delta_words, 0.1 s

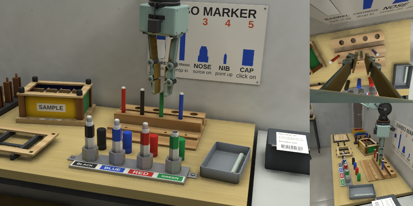R 30 375 1216, 0 100 0, 85 0 -53, 28. Camera 508, 1 33 94, 100 -2 0

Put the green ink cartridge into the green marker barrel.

R right 0 close 20
